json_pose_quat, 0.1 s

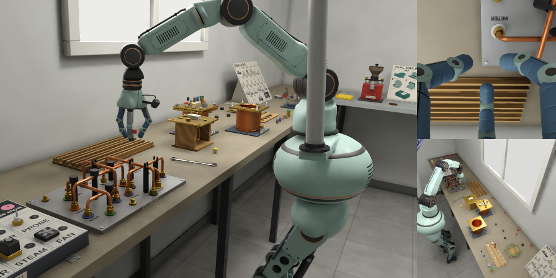R 458 394 974, 0 0 -100, 50 87 0, 35, tips 0 -26 146, 23 12 146, -22 13 147. Base. Camera -290 1300 1306, 44 -85 -28, -88 -47 5
{"arm": {"position": [0.458, 0.394, 0.974], "rotation": [0.002, 0.257, 0.966, 0.000], "gripper": 0.035, "thumb": [0.000, -0.026, 0.146], "index": [0.023, 0.012, 0.146], "middle": [-0.022, 0.013, 0.147]}, "base": [0.000, 0.000, 0.000]}

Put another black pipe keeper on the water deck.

{"arm": {"position": [0.465, 0.341, 0.984], "rotation": [0.002, 0.257, 0.966, -0.003], "index": [0.022, 0.013, 0.146]}}
